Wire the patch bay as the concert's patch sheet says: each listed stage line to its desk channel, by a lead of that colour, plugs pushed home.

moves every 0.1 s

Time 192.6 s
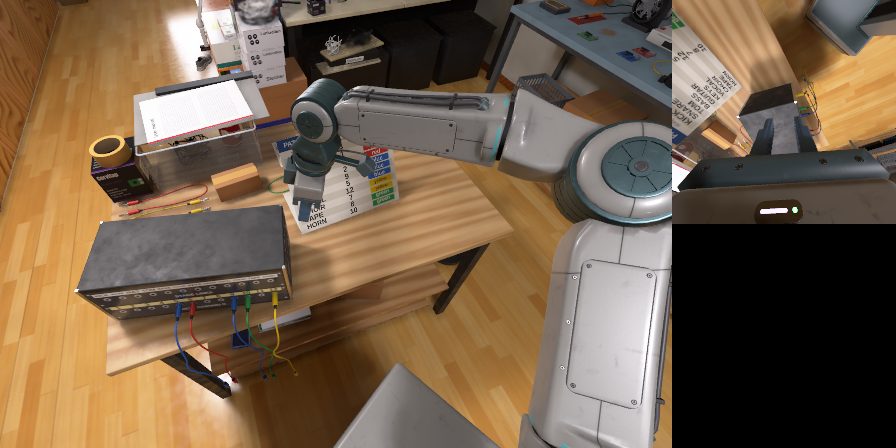C553 R482627353482598501494500400029e564559308 E542553

B553496417
B555496415
R501500500 B555495414
B555495413
B555495414
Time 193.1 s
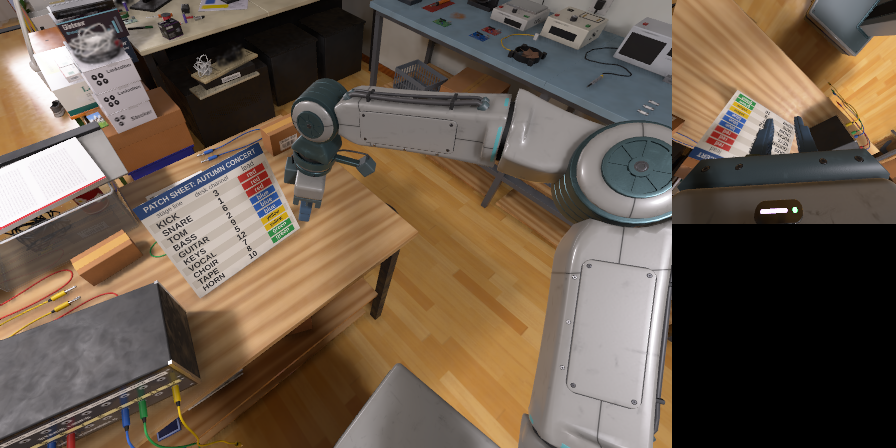C553 R482627353482598501494500400029e564559308 E542553

B554496418
B553496418
B552496419
B550496421
B548496425
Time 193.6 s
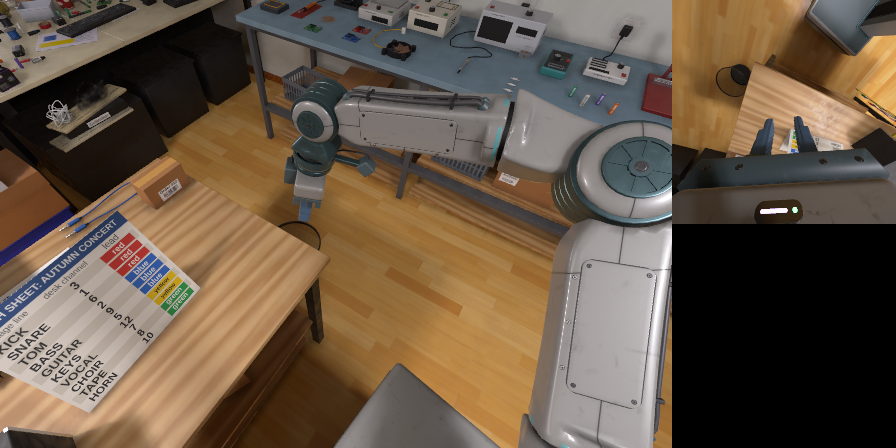C553 R482627353482598501494500400029e564559308 E542553

B545496429
B543497434
B539497440
R499499499 B536497445
B532498450
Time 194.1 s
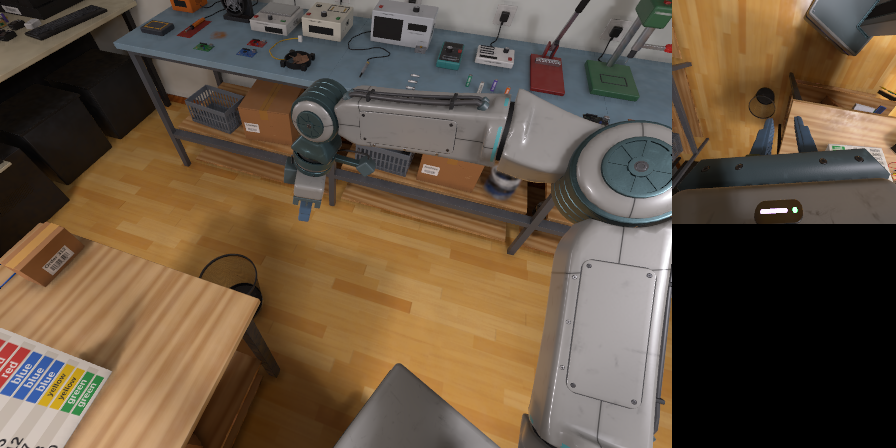C553 R482627353482598501494500400029e565559309 E542553

B529498458
R499500499 B525498463
B520498469
B516499477
R499500498 B511499484
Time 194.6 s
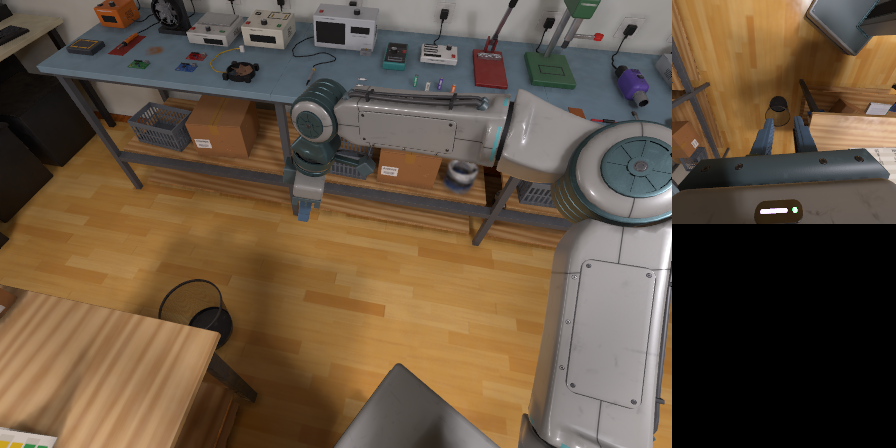C553 R482627353482598501494500400029e567559309 E542553

R498500498 B507499489
hold
B503499500
B506499504
R501500501 B511499509
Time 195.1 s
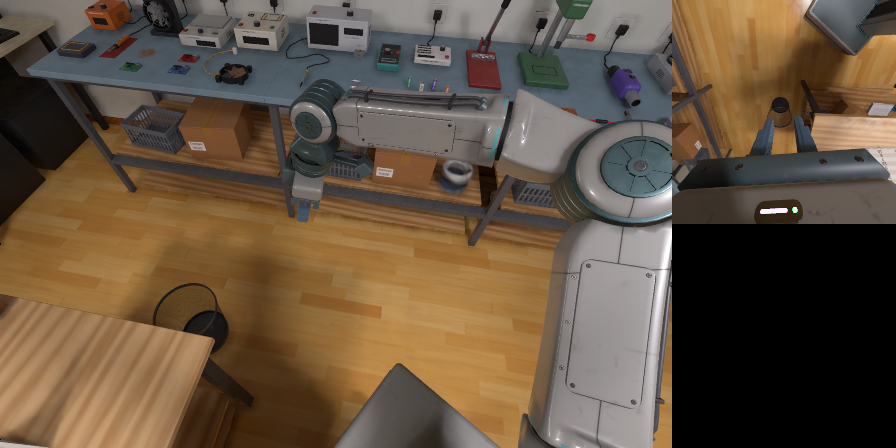C553 R482627353482598501494500400029e568559309 E542553

B515499515
B519499522
B524500528
R500500500 B528500534
R500500500 B532501540
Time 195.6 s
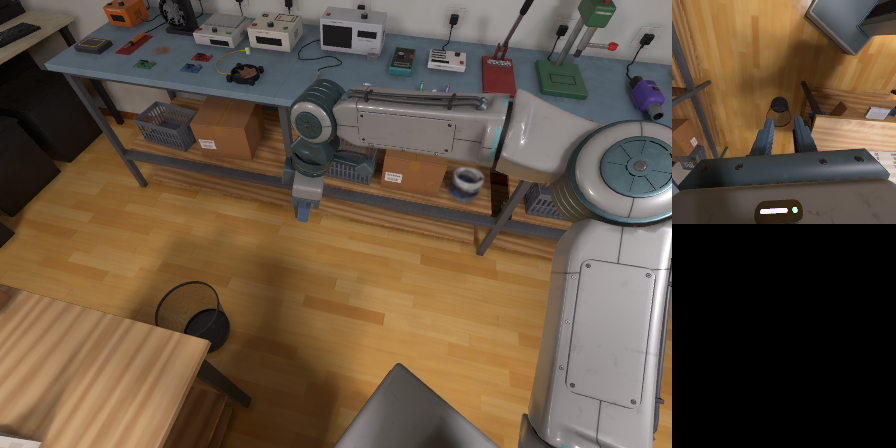C553 R482627353482598501494500400029e567559308 E542553

B536501544
B540502548
R500500500 B544502550
B548503554
B551504556
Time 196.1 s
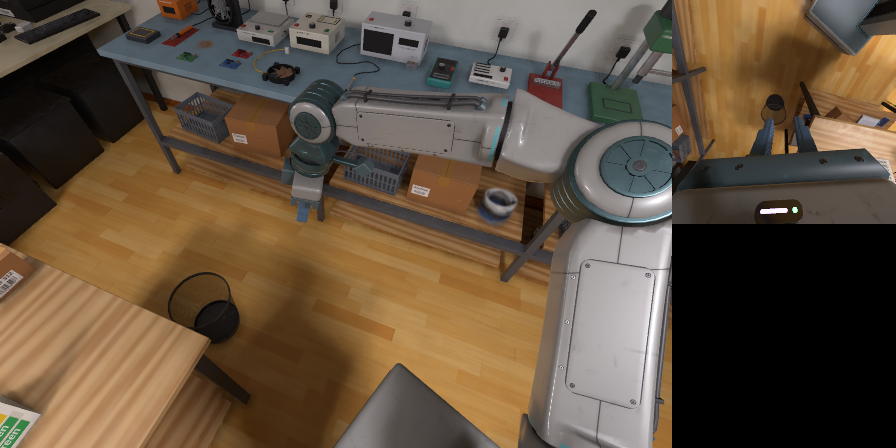C553 R481627353482598501494500400029e568559307 E542553

B555504558
B558505558
B561505559
B563506561
B565506561
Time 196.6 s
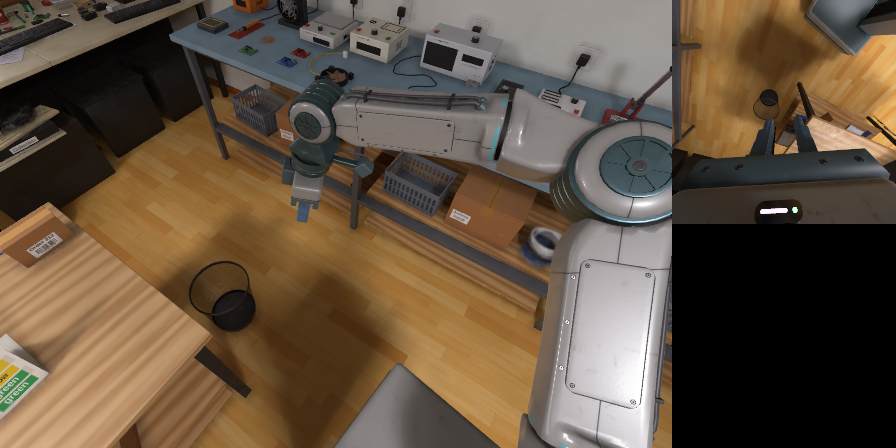C553 R481627353482598501494500400029e567559306 E542553

B568506562
B570506561
B572506563
B573506564
R499500500 B575506565
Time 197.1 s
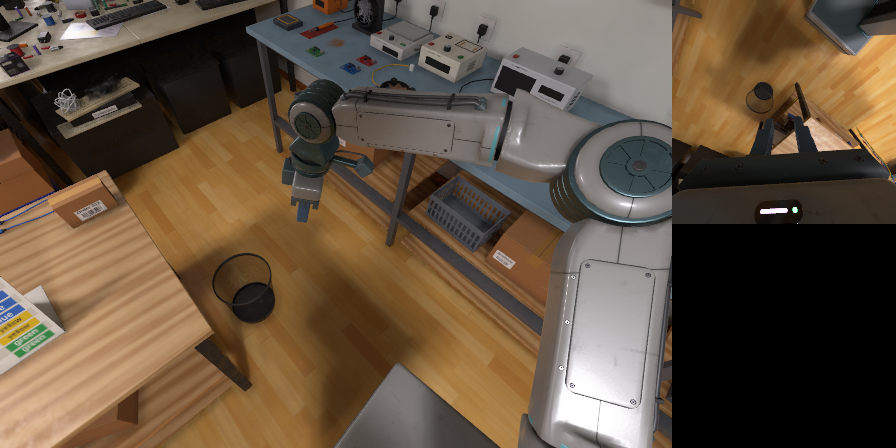C553 R481627353482598501494500400029e567559306 E542553

B576506566
B577506567
B577506568
B578506569
B578506569
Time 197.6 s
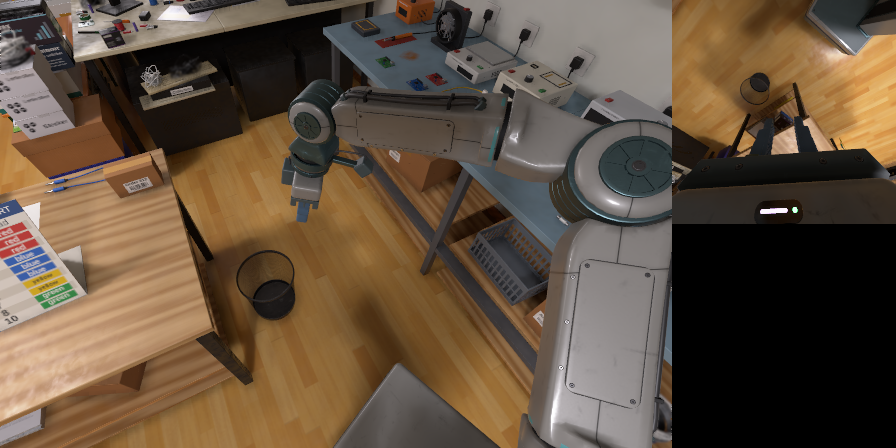C553 R481627353482598501494500400029e567559306 E542553

B578506568
B577506568
B576506567
B575506565
B575505563
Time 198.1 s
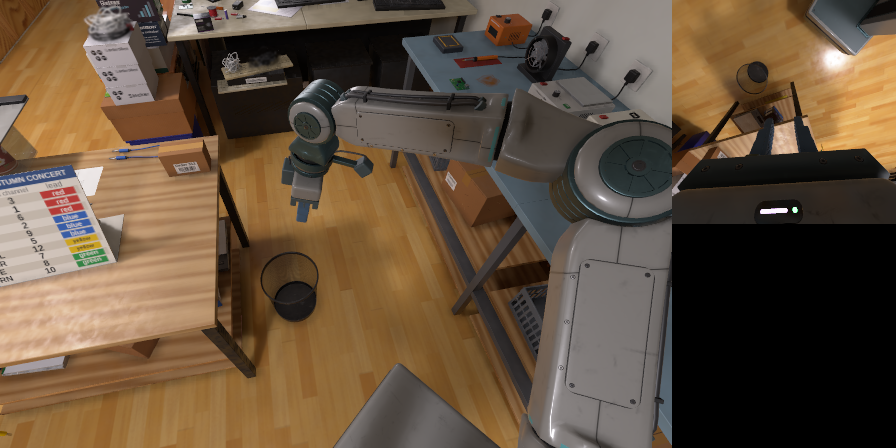C553 R481627353482598501494500400029e567559306 E542553

B574505562
B572504561
B570504560
B568504558
B566504557
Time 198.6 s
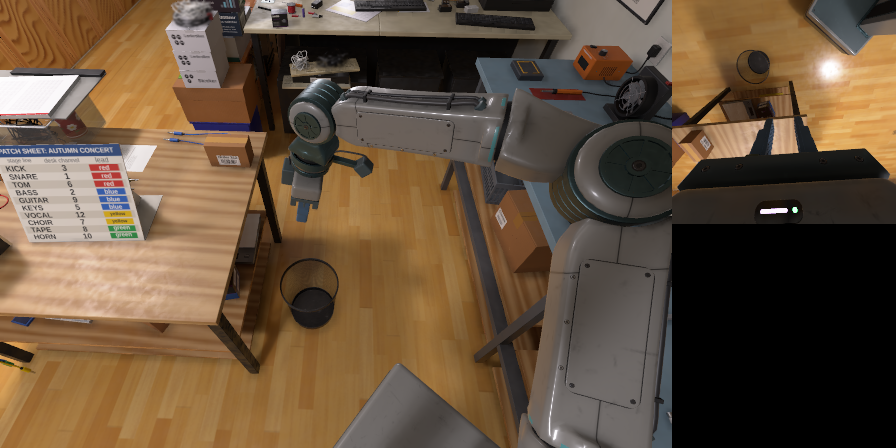C553 R481627353482598501494500400029e567559310 E542553

B563503554
B561503551
B558503549
B555502547
R500500500 B552502543
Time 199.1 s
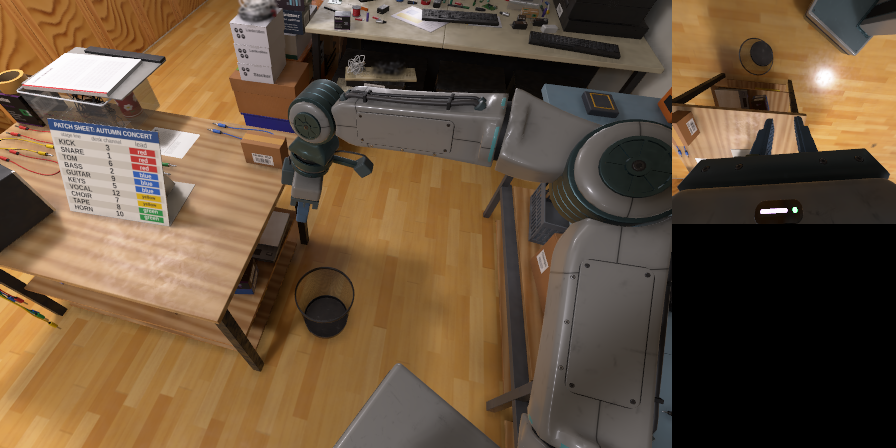C553 R481627353482598501494500400029e567559307 E542553

B549502541
B545501539
B541501535
B537501533
B534501530
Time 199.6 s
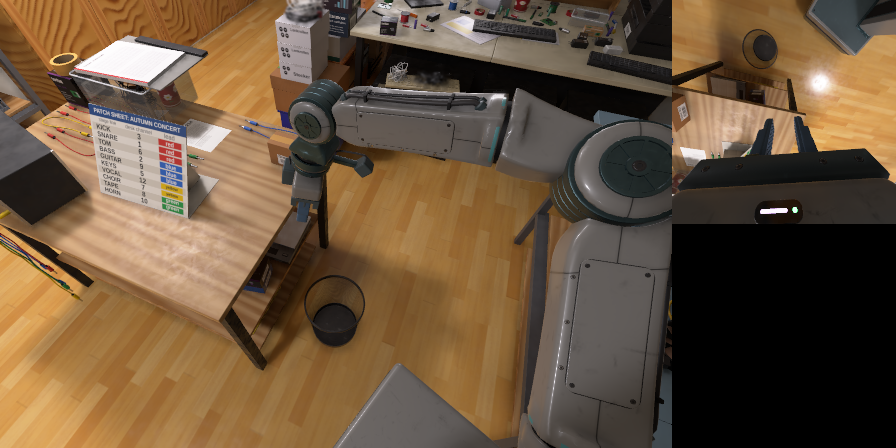C553 R481627353482598501494500400029e567559308 E542553

B530501525
B526500521
B522500517
R501499500 B517500514
B513500512
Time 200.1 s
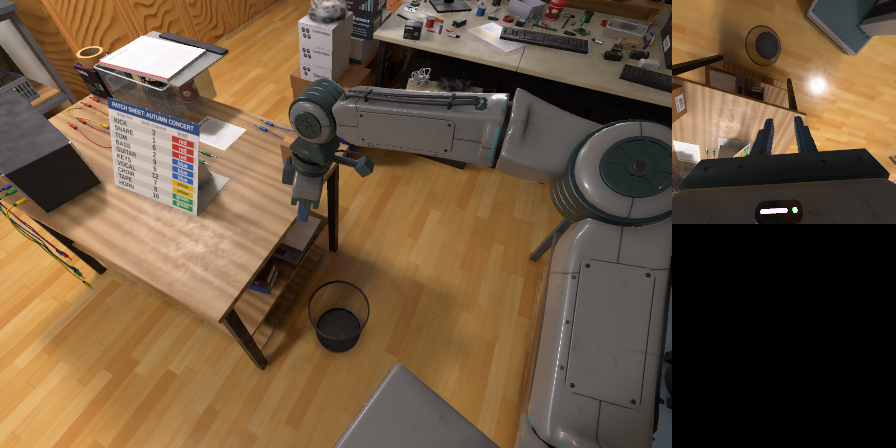C553 R482627353482598501494500400029e567559309 E542553

B509500509
R500500499 B505500506
hold
hold
hold
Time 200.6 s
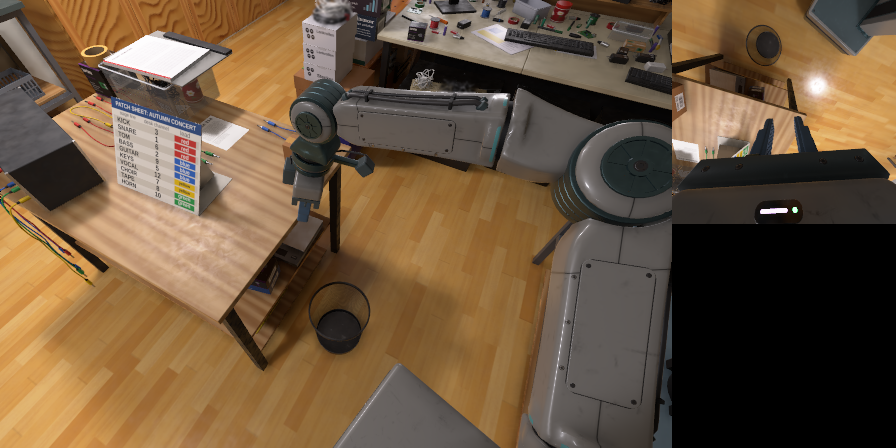C553 R482627353482598501494500400029e568559310 E542553

hold
hold
B501500502
B510500512
B523501529
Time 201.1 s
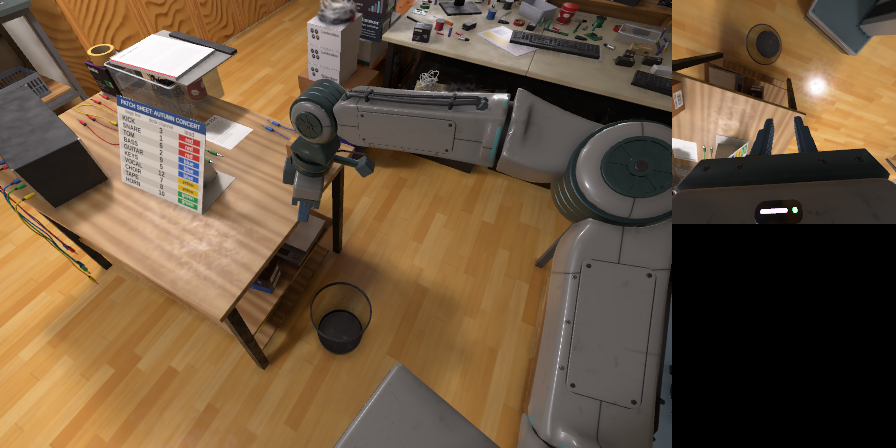C553 R482627353482598501494500400029e569559309 E542553

R500500501 B534501545
B538501547
B534501541
R500500499 B522500527
B509500509
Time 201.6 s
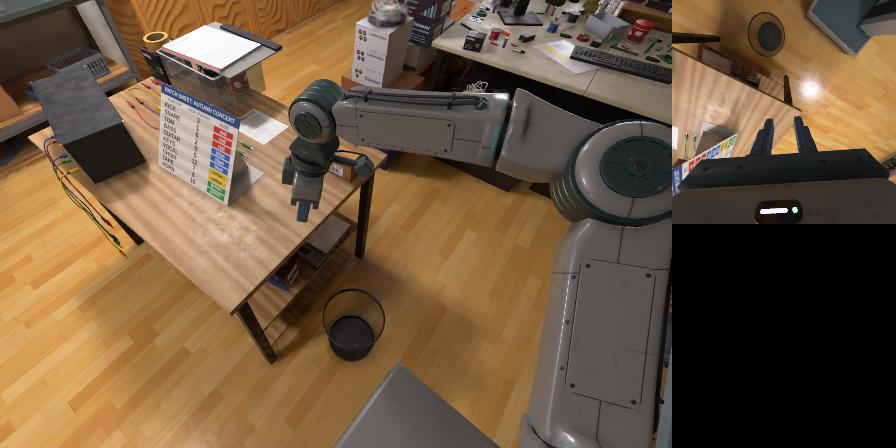C553 R481627353482598501494500400029e567559308 E542553

R500499499 B504500499
R501499499 B508500500
B515500503
B522500504
B527500504
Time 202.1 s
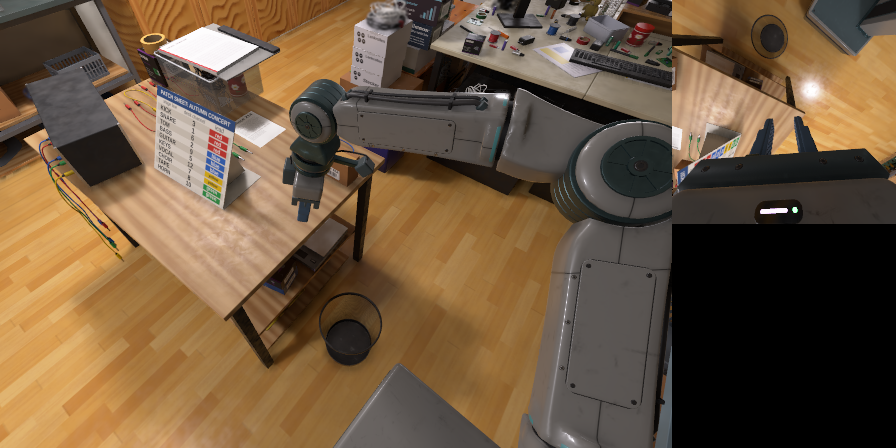C553 R482627353482598501494500400029e567559308 E542553

B532500504
B538500504
B543500505
B548500506
B552500507
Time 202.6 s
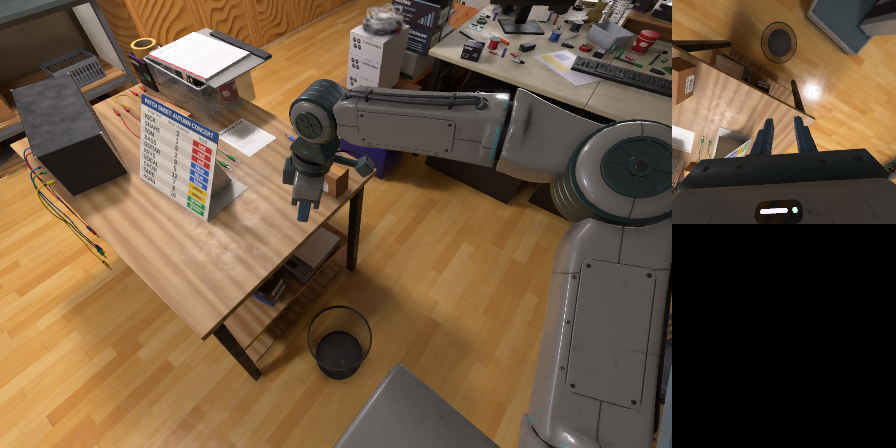C553 R482627353482598501494500400029e566559307 E542553

B556500508
B559500508
B563500508
B566501509
B569501510
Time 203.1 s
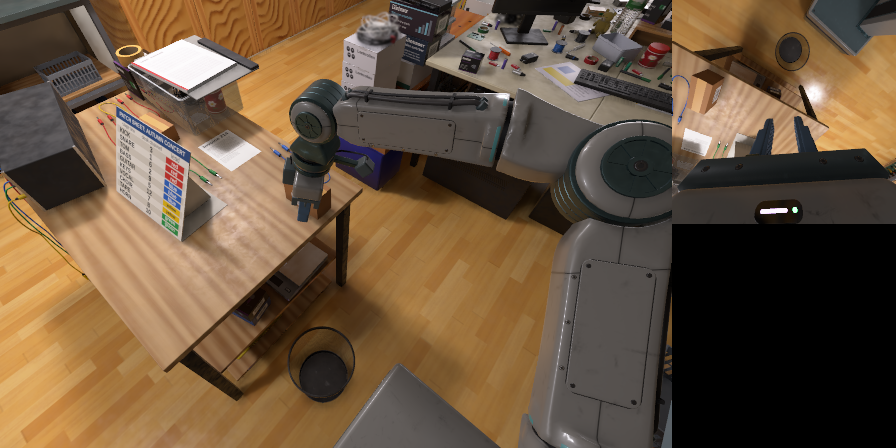C553 R482627353482598501494500400029e566559307 E542553

B572501509
B574500507
B575501509
B575501510
B576501510
